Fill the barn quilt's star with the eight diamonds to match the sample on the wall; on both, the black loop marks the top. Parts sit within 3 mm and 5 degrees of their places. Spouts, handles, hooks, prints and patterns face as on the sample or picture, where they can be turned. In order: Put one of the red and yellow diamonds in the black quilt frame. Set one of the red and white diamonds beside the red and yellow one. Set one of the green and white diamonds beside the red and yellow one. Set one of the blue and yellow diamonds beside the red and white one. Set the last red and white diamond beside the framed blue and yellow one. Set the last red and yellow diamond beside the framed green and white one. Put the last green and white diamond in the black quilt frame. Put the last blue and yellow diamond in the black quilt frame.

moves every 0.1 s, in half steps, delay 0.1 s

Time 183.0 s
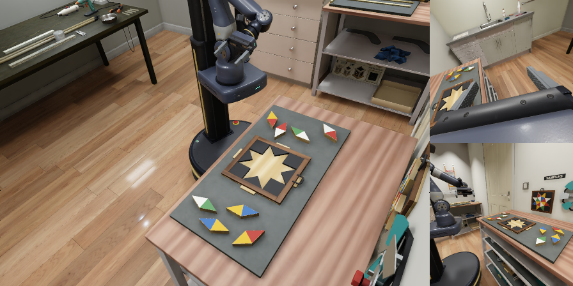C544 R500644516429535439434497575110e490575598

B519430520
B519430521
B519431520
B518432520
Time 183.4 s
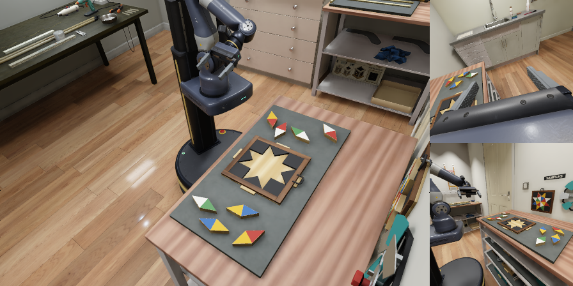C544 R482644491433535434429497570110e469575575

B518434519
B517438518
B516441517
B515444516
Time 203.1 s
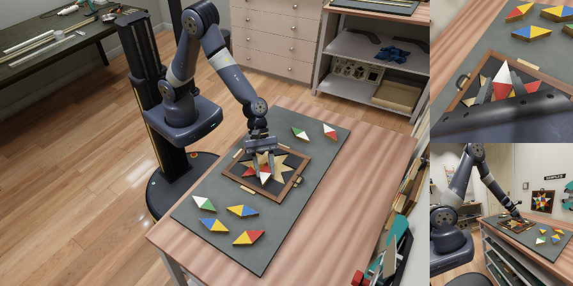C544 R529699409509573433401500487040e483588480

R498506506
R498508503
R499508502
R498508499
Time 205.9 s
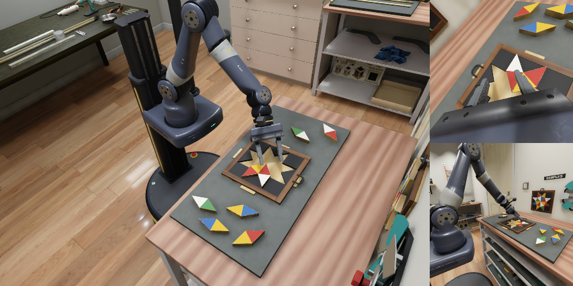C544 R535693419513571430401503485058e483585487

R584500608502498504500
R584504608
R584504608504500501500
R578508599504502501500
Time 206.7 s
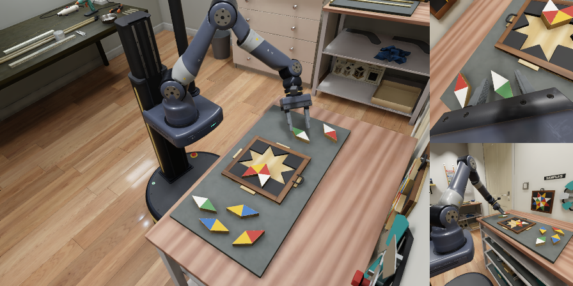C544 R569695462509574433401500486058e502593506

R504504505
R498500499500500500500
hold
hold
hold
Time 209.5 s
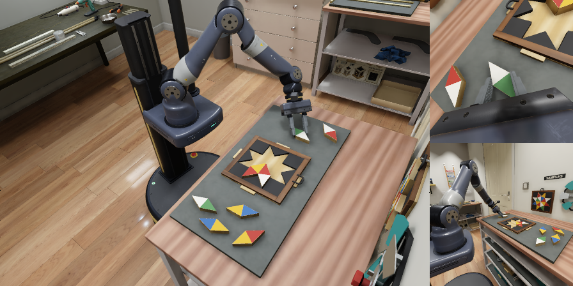C544 R570704464510574433401500486040e507598506

R496478499501500496500
R496466499501500496500
R494458498500498493500
R481456488504490495500
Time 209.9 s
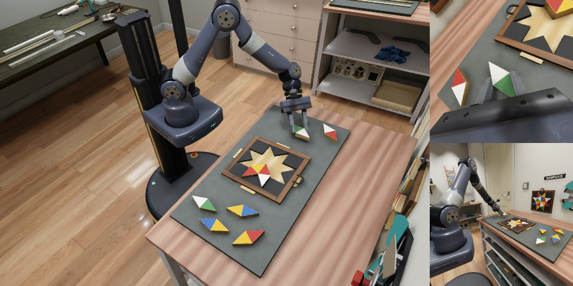C544 R569699464512574434401503485040e504595506

R464456478506480499500
R437464460508466503500
R415474446510454507500
R400486437508448506500
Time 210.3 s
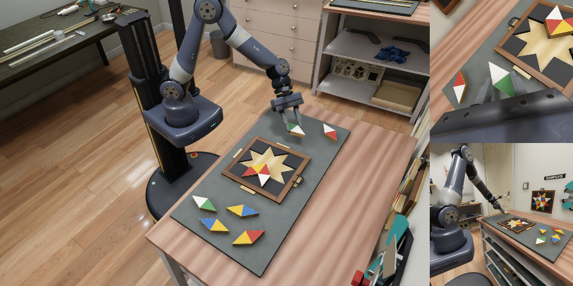C544 R559691457524577441406503467040e491586503

R394494435505450504500
R392502434500454500500
R394506435495458496500
R401512438492466497500
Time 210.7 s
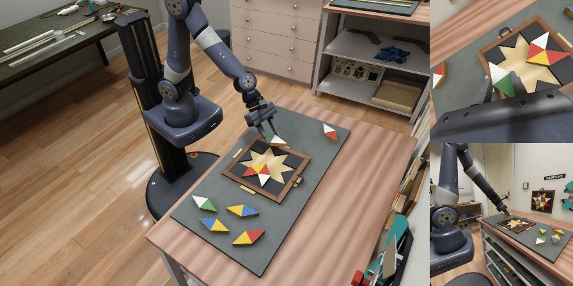C544 R537690443542579454424503435040e470578497

R412514444491472496500
R431516455491480496500
R451516468492488497500
R473514482496494499500
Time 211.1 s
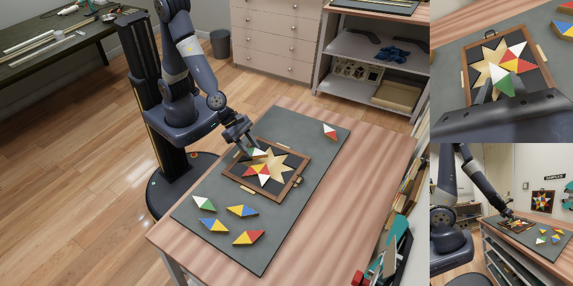C544 R521693433552575459437501422040e462577490

R488510493500498500500
hold
R500502500
R500500500
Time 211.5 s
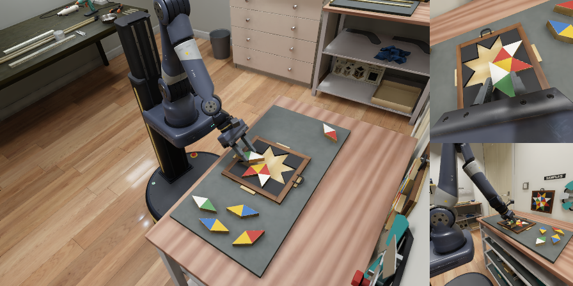C544 R517696430553574459439500421040e462578487

hold
hold
hold
R500504500500498500500
R501508498
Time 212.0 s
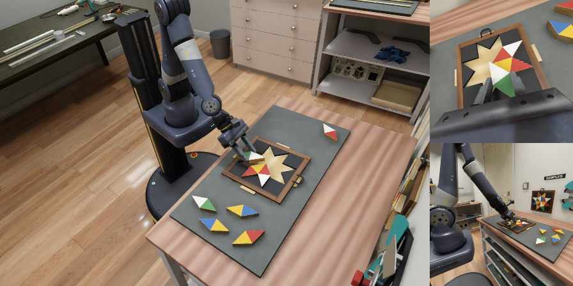C544 R518696430553574459439500421040e462578487

R502510497500498500500
R501510498
R500510500
R501508498
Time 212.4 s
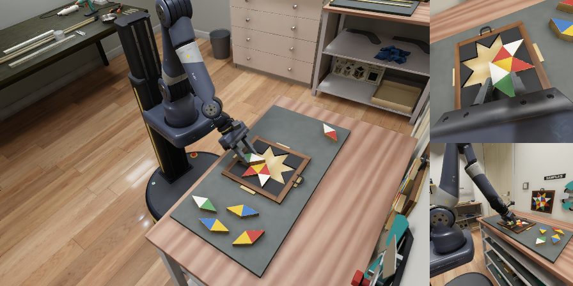C544 R518698430554574460440500420040e464579485

R504508498
R505508496
R505508496
R502508497
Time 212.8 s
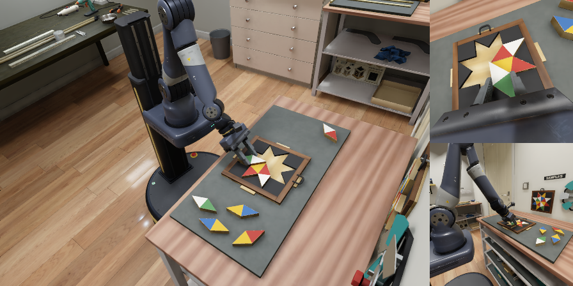C544 R519700429554574460440500420040e465580482

R500508500
R497506500
R496506502
R496506502
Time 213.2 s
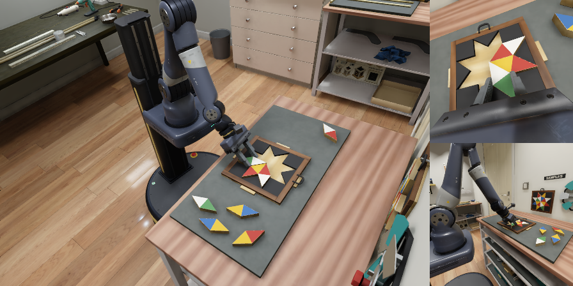C544 R519702429554574460440500420040e467581481

R497506500
hold
R498502499500500500500
R498500499
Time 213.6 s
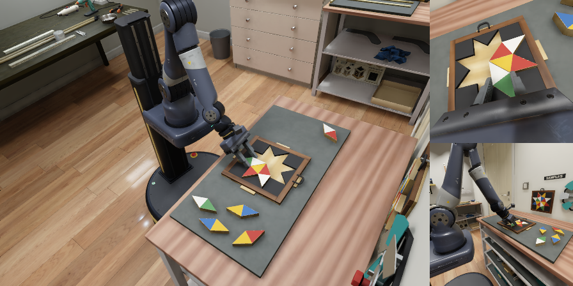C544 R519703429554574460440500420040e467582480

hold
hold
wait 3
R499500502500500500514
hold
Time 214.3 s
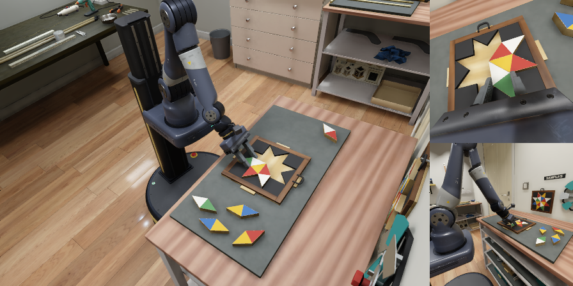C544 R519703429554574460440500420040e467582480

hold
hold
R500496500
R498490499498500499500
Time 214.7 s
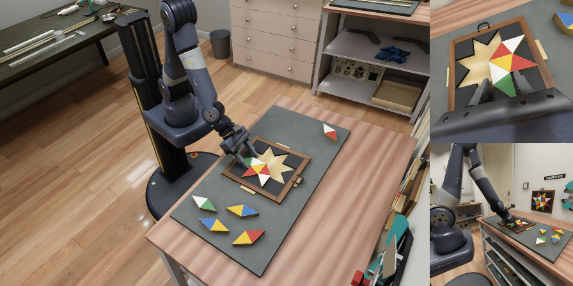C544 R519703429554574460440500420054e467582480

R498482499497500498500
R498474499495500496500
R494468491494500495504
R487466478492498491500
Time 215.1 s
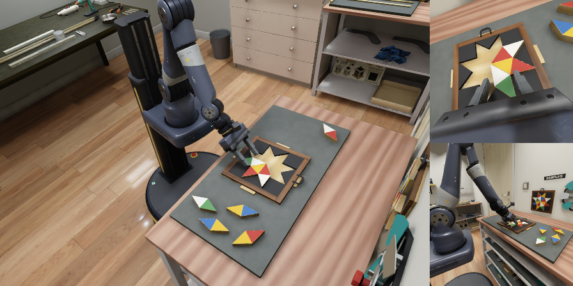C544 R519698429555572458440499420054e465580482

R475470454492498487500
R461478428494496485500
R451486408495492484500
R445492401496488482500
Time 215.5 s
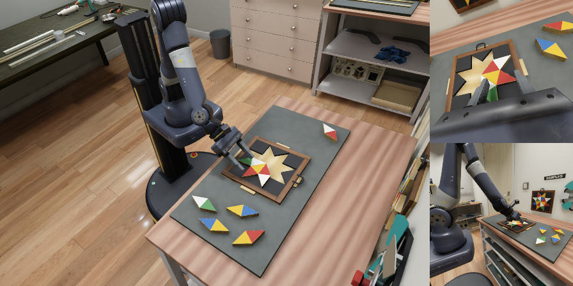C544 R513693417563564456443500418058e460580480

R444496398498482483500
R443498397498476489500
R444500398499470494500
R443502399497464500500
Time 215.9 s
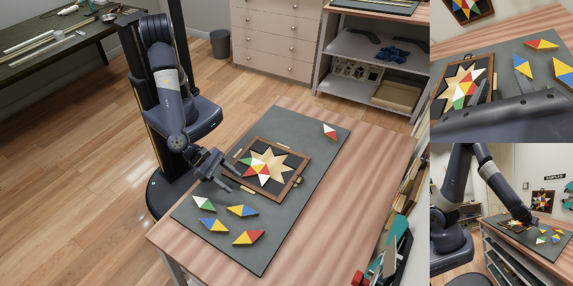C544 R501692394575557466456505410058e452587463

R445508401497460508500
R447510405498460516500
R455512421497466520500
R467512445497476518500
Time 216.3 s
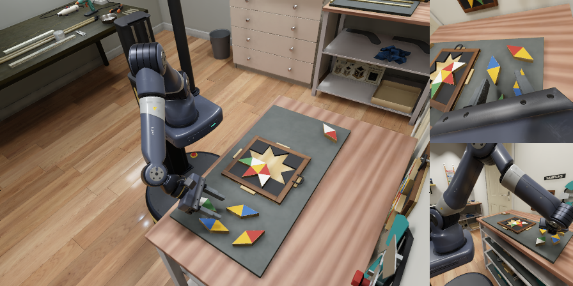C544 R490694375578561486480503402058e444601446

R481508468499486512500
R494504485
R500502497
R502500501
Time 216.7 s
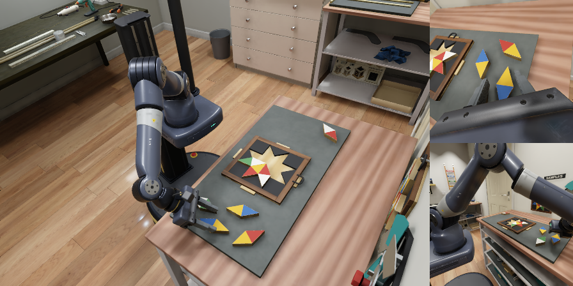C544 R485696367573568495492501400058e443608440

R502498501499500502500
hold
hold
hold
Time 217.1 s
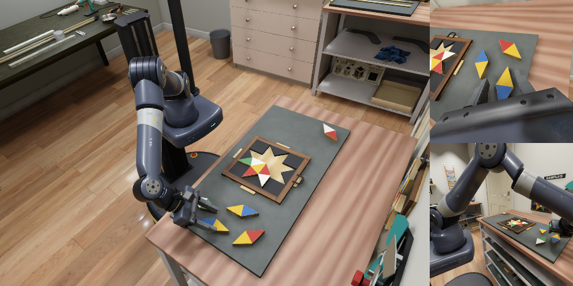C544 R485696367573568494492500400058e443608440

hold
hold
R502500504
hold
R500498503
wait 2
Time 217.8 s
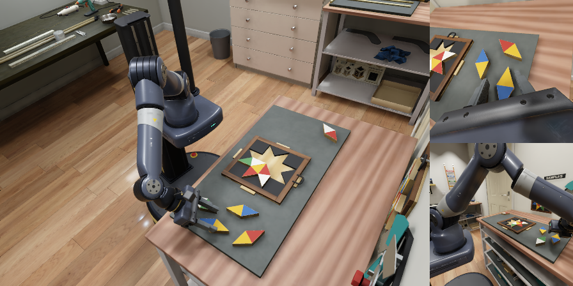C544 R486696367573568494492500400058e443608440

R500504503498500499500
R500512503
R499522502
R499526502
R500524503
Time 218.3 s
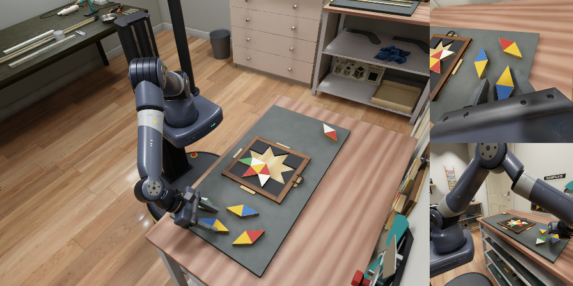C544 R486699367573568494492500400058e443609439

R500520503
R500514503
R500506500498500499474
R500502500
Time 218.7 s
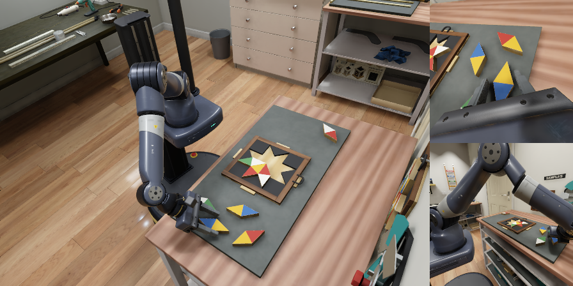C544 R486704367573568494492500400058e443611437

R499500502
hold
hold
hold
